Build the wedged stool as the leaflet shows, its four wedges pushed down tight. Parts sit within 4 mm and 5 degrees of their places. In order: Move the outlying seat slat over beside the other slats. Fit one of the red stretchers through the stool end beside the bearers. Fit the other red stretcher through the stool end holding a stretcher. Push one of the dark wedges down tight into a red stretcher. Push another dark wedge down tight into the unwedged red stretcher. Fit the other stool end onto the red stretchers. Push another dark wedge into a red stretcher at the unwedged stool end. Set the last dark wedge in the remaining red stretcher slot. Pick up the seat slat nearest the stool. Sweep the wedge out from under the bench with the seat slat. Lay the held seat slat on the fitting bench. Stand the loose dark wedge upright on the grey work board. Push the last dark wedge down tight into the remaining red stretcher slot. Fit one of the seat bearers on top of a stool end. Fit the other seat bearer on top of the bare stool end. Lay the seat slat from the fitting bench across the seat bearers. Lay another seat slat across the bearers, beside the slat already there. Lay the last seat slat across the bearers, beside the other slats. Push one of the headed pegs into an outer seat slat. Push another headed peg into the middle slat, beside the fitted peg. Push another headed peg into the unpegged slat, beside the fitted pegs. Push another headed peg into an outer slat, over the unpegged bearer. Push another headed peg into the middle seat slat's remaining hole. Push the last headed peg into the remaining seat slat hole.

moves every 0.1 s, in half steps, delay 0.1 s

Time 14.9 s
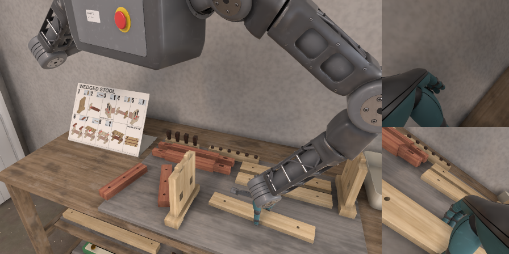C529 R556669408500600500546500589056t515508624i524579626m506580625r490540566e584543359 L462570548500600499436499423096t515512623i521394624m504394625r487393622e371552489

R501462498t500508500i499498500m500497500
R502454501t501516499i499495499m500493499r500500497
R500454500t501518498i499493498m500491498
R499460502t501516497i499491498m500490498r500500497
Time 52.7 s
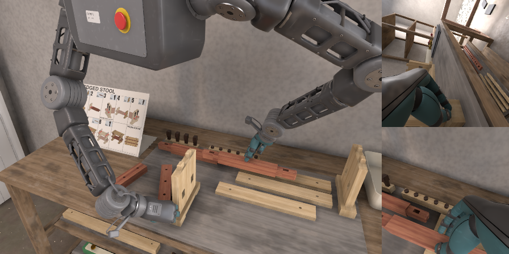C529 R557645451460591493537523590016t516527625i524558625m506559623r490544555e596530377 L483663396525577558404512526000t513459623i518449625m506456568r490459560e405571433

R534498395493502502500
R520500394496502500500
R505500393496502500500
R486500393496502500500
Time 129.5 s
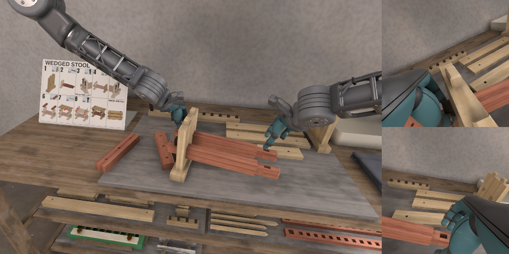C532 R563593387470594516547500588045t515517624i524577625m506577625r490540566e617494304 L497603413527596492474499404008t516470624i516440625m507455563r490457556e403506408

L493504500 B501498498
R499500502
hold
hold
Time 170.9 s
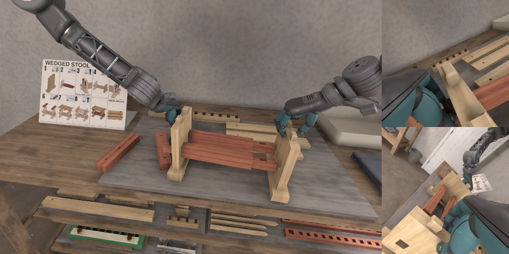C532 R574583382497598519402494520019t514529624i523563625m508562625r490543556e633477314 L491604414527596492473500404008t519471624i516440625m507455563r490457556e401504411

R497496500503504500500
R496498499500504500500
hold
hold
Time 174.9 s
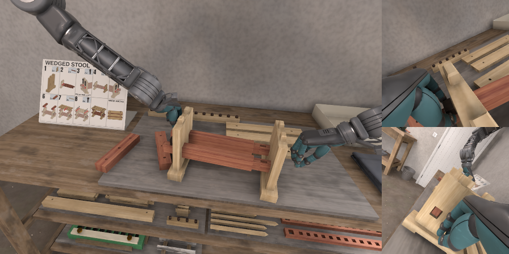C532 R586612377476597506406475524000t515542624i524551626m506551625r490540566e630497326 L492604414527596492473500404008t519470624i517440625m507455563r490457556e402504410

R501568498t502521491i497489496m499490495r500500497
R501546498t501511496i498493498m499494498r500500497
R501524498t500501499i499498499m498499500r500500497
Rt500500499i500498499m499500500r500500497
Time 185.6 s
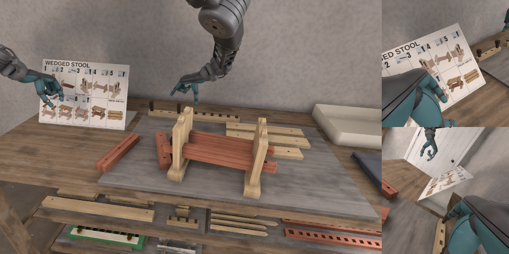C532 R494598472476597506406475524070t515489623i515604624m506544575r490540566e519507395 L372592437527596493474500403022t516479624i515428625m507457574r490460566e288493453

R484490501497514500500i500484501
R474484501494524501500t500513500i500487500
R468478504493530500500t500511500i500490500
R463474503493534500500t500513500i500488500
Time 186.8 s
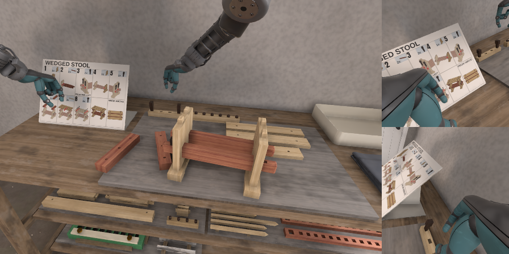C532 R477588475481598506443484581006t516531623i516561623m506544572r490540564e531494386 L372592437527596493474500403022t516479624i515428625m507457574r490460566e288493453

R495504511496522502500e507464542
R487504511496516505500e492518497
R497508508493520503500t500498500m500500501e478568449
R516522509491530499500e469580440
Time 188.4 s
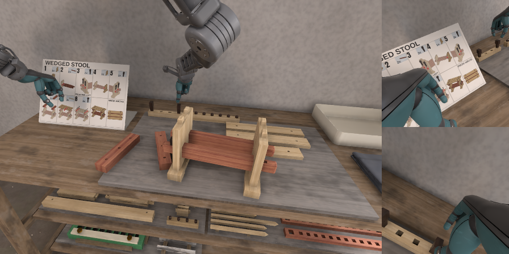C532 R488605488483598502512500599021t515522624i515573625m506543575r490540566e513518383 L372592437527596493474500403022t516479624i515428625m507457574r490460566e288493452

R498500499500500500500
R498504499
R500518500502502501500
R500534500
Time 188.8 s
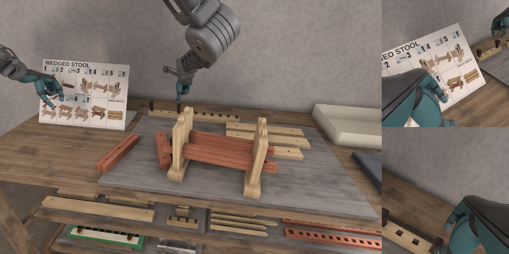C532 R488607488483598503513500599021t515522624i515573625m506543575r490540566e512519383 L372592437527596493474500403022t516479624i515428625m507457574r490460566e288493453

R500540500502502501500
R500538500
R500534500
R500532500t500505500i500496500
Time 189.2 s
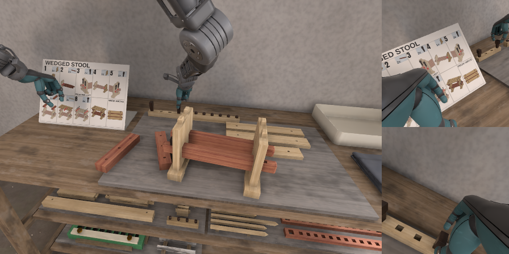C532 R488615488482598503514499599021t515522624i515573625m506543575r490540566e508521385 L372592437527596493474500403022t516479624i515428625m507457574r490460566e288493452

R500532500
R501530498i500495500
R501520498t500504500i500495500
Ri500495500
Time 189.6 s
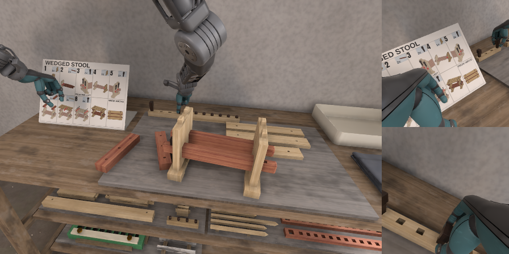C532 R488620488482598503514499599014t515527624i515568625m506543574r490540566e505522388 L372592437527596493474500403022t516479624i515428625m507457574r490460566e288493452

Rt500503500i500495500
Rt499503500i500495500
Rt499504500i500495500
Rt500504500i501495500
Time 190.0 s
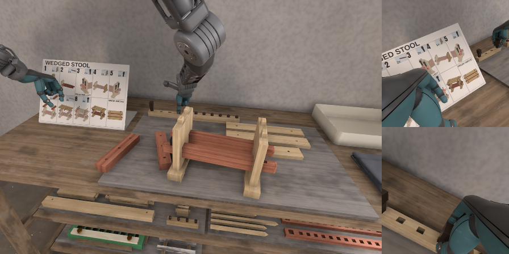C532 R488620488482598504514499599007t515530624i515562626m506543574r490540566e505522388 L372592437527596493474500403022t516479624i515428625m507457574r490460566e288493452

Rt500504500i500495500
Rt500504500i500495500
Rt500504500i500499500
R500500500t501502499i501496498
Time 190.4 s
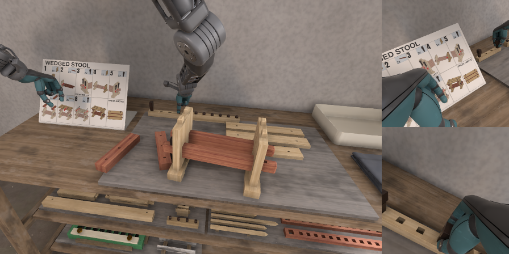C532 R488620488482598503514499599002t515534624i516559626m506544575r490540566e505522388 L372592437527596493474500403022t516479624i515428625m507457574r490460566e288493453

Rt501507498i502490497m500500498r500500498
Rt501512496i502485495m500500497r500500497
Rt501513496i502485495m500500497
Rt501510497i502488496m500500497r500500497
Rt501506498i501493497m500500497r500500497
R500496500t501504499i501494498m500500497
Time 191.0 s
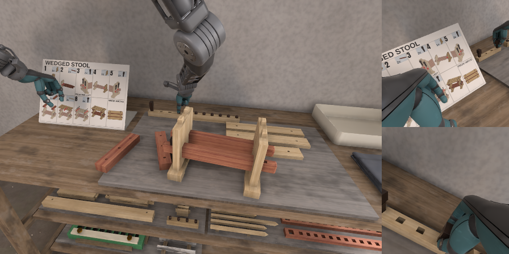C532 R488621488482598504514499599000t515535624i516557625m506544571r490540562e505522388 L372592437527596493474500403022t516479624i515428625m507457574r490460566e288493453

R500486500m500500497r500500497
R500476500m500500497r500501498
R500470503t501506498i501492497m500500497r500501498
R500466503t501508498i501490497m500500497r500501498
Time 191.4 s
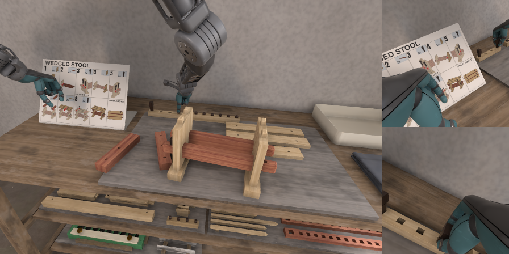C532 R488618487482598503514499599002t515534624i516558626m507544567r490541559e507522386 L372592437527596493474500403022t516479624i515428625m507457574r490460566e288493453

R500456503t501510497i502489496m500500497r500501498e521490485
R502452501t502512496i502488496e523488485
R502450501t502513496i502488496m500501498r500501499e522488486
R500464497t502513496e518490486
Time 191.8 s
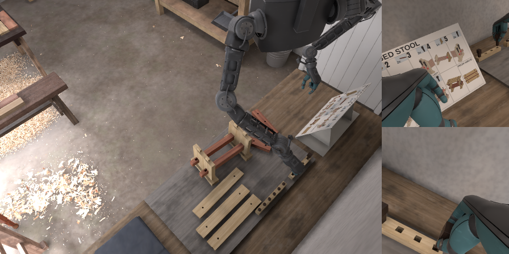C556 R619860419514598511568499427000t515535624i516556625m507544564r490542557e523770468 L653842541477596484441500581022t516479624i515428625m507457574r490460566e717744596

R500480502t501508498i501492498r500501499e488494497
R500494500t501504499i501496499e496498498
Rm500500501r500500501e498498500
hold
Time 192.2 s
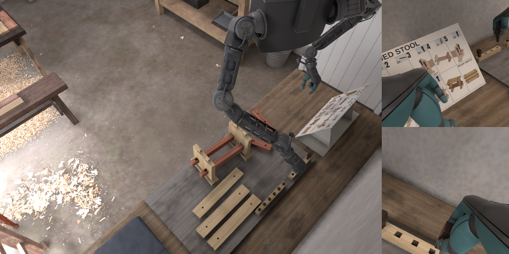C556 R619856419514598512568499427001t515534624i516556625m507545564r490543556e521769467 L653842541477596484441500581022t516479624i515428625m507457574r490460566e718744596

R496498498m500499502
R481488487500502498500i500497499r500499501
R463478474t501504499m500499502r500499502
R440466459502502496500
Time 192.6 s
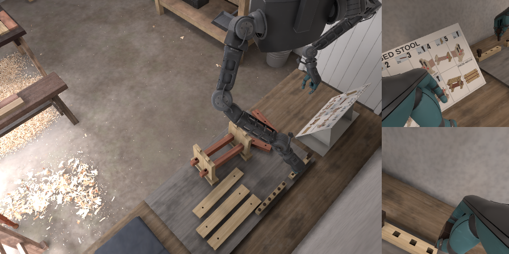C556 R613853416515598512567498426001t515535624i516557625m507544566r490542558e518767466 L653842541477596484441500581022t516479624i515428625m507457574r490460566e718744596

R425456450t500503499i500497499m500500502
R413450445504502496500r500500501
R409452447504502494500e439434477
R401458453504502494500t501503499m500500501
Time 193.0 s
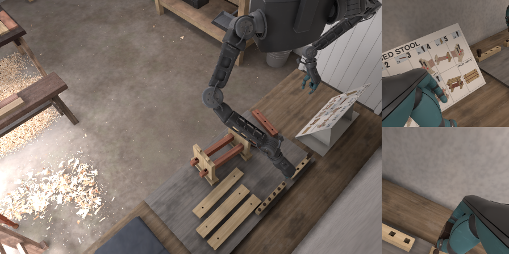C556 R598844406518597513566498425001t515534624i516557625m507544567r490542559e506756462 L653842541477596484441500581022t516479624i515428625m507457574r490460566e718744596

R396464460504502494500
R392474470504502494500
R389482478506502494500
R385490488506502494500
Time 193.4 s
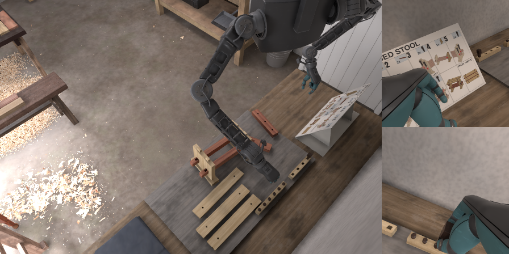C556 R576838399523596515565497424001t516534624i516557625m507544568r490542560e494746464 L653842541477596484441500581022t516479624i515428625m507457574r490460566e718744596

R384494494506502494500
R382500499504502494500
R384500498504502494500
R384500498504502494500
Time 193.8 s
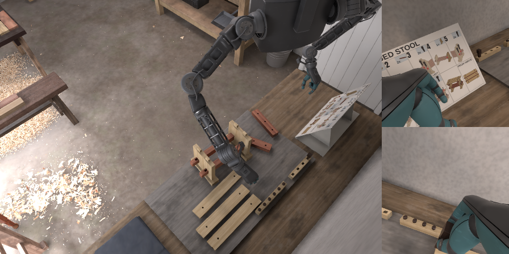C556 R551838398527595518564496423001t516534624i516557625m507544568r490542560e485745473 L653842541477596484441500581022t516479624i515428625m507457574r490460566e718744596

R384500498504502492500
R384502498504502492500e485496519
R384502500506500494500
R384498498506500494500
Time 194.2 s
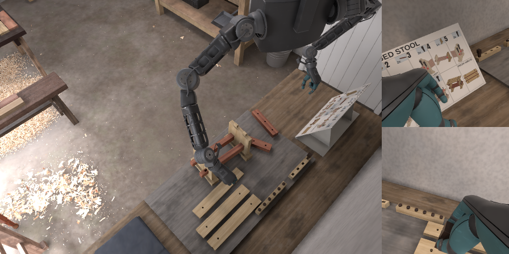C556 R527838398533592520563495422001t516534624i516557625m507544568r490542560e482744477 L653842541477596484441500581022t516479624i515428625m507457574r490460566e718744596

R384500502506502494500
R385502512506504494500t500504499
R391502524504502494500t500503499
R415502551502502496500
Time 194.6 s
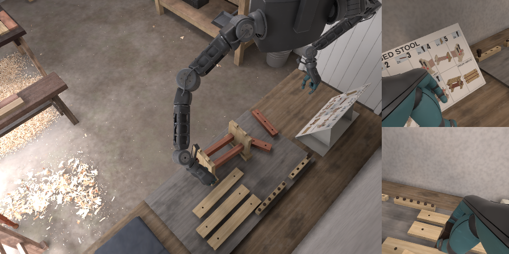C556 R503838400538590523561495421001t515534624i516557625m507544568r490542560e482746478 L653842541477596484441500581022t516479624i515428625m507457574r490460566e718744596

R444502575502500498500e463484554
R472504582r500500501e458480564
R494508568e469488558
R508520544498500502500
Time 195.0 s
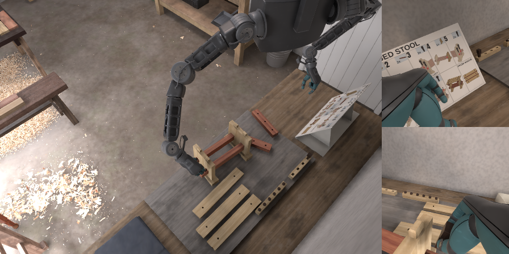C556 R496838415538589523561494421001t515534624i516557625m507544568r490542560e475743489 L653842541477596484441500581022t516479624i515428625m507457574r490460566e718744596

R511528523
R508520508
R504508502500500502500
hold
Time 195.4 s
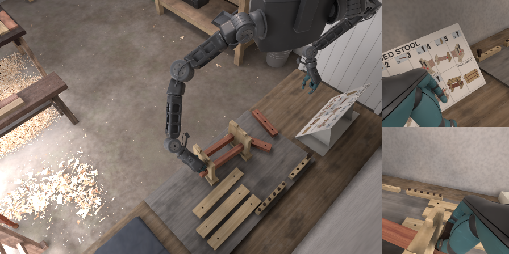C556 R497842418537590522561495421001t515534624i516557625m507544568r490542561e475745492 L653842541477596484441500581022t516479624i515428625m507457574r490460566e717744596

hold
R502502498498500500500t500505499i500496499
R502504498496498502500t501506499i501495499m500500499r500500499
R504504498496498504500i501495498m500500498r500500498
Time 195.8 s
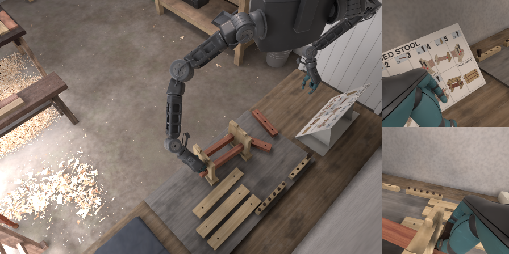C556 R497843418536591521561494421001t515535624i516557625m507544568r490542560e475745492 L653842541477596484441500581022t516479624i515428625m507457574r490460566e717744596

R504504498496498504500t501507498i501494498
R502506498496500504500m500500498r500500498
R504506500496500504500
R504504500498498504500
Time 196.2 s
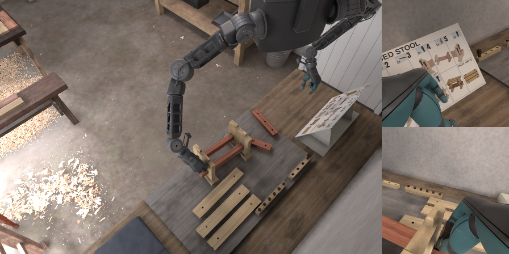C556 R498844417533592519562494422000t515535624i516557625m507544565r490542558e475745492 L653842541477596484441500581022t516479624i515428625m507457574r490460566e717744596

R504504498498498504500
hold
R502502500498500500500
R500504500
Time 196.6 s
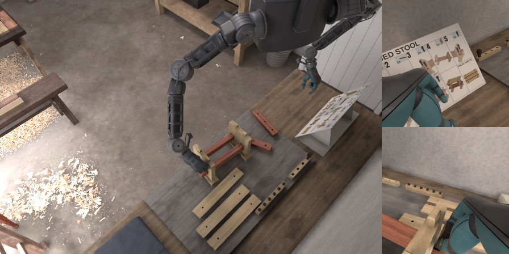C556 R499845417532593519563494422000t515535624i516557625m507544565r490542558e475745492 L653842541477596484441500581022t516479624i515428625m507457574r490460566e717744596

R500506498
R502508498
R502506498
R500508500
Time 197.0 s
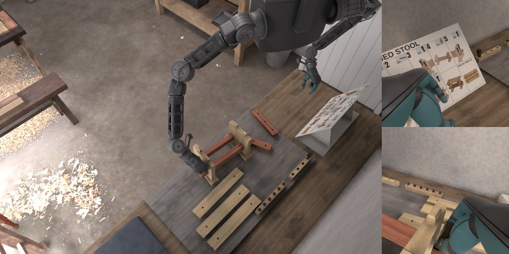C556 R499846417532593518563494422000t515535624i516557625m507544565r490542558e475746492 L653842541477596484441500581022t516479624i515428625m507457574r490460566e717744596

R500508500
R500508500
R500506500
R500504500
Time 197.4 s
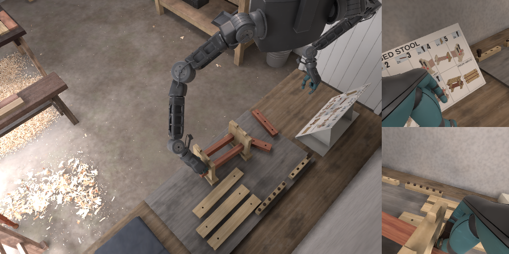C556 R499847417532593518563494422000t516535624i516557625m507544565r490542558e476747492 L653842541477596484441500581022t516479624i515428625m507457574r490460566e717744596

Ri501493498m500501499r500501499
Rt500508498i501491497
Rt500510497i502490496m500501498
Rt500508498i501492498m500500499
Rt500503499i500498499m500499500
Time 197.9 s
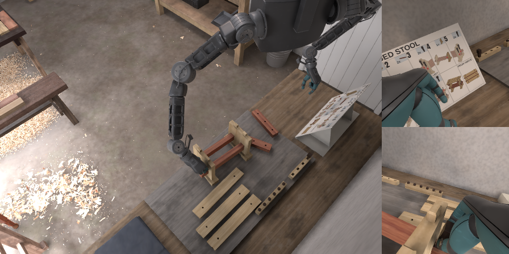C556 R499848417532593518563494422000t516535624i516556625m507545564r490543557e476748492 L653842541477596484441500581022t516479624i515428625m507457574r490460566e717744596

R500502500t500499500i499502500
Rt500497500i500504500m500500501
Rt500495500i499505500
Rt500486500i499514500m500499505r500498504
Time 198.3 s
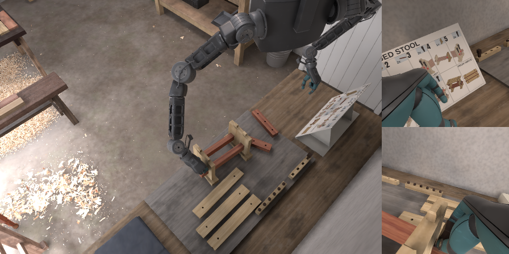C556 R499848417532593518563494422003t515533624i516559625m507544564r490543557e477748492 L653842541477596484441500581022t516479624i515428625m507457574r490460566e717744596

Rt500490500i499512500m500500504r500499505
Rm499500504r500499505
Rm499501504r500499505
Rm500500502r500499504
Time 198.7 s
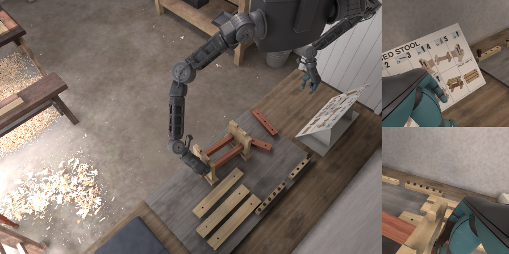C556 R499848417532593518563494422020t515523624i515571625m506544569r490541562e477748492 L653842541477596484441500581022t516479624i515428625m507457574r490460566e717744596

R500496500500500502500m500500502r500499503
R498480498500502506500t500500501m500500502
R498460498501504510500r500500501
R498450496499504512500m500500502
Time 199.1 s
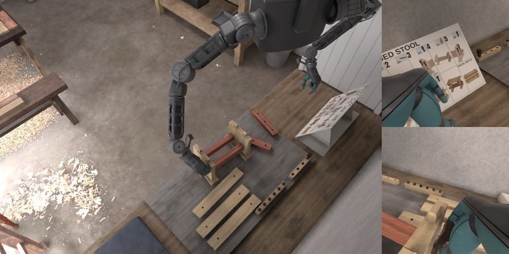C556 R499845416529594518562496422020t515522624i515572625m506544572r490540566e473743493 L653842541477596484441500581022t516479624i515428625m507457574r490460566e717744596

R500452496499504510500t500505500i500495500m500499502
R500466498498504508500t500506500
R500478500t500506500i500495500m500500501
R500486500t499505500i500495500
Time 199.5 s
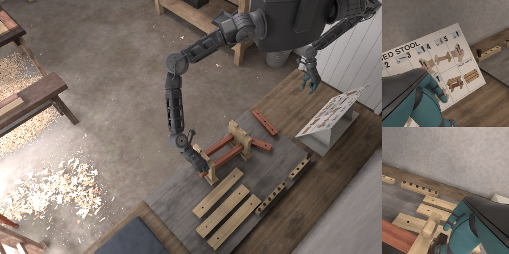C556 R498837416523596517560500420013t515527625i515568625m506543574r490540566e469733493 L653842541477596484441500581022t516479624i515428625m507457574r490460566e717744596

R500488498t499505500i500495500
R500490500t500505500i501495500
R500490500t500505500i500495500
R500494500t500505500i500495500
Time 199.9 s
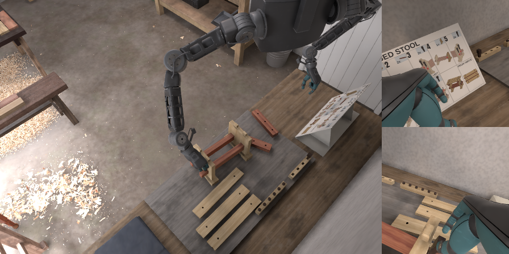C556 R498834416523596516560499420005t515533625i516562625m506544574r490540566e468730493 L653842541477596484441500581022t516479624i515428625m507457574r490460566e717744596

Rt500505500i500495500
Rt500505500i501494500
Rt500505500i501494500
Rt500505500i501494500
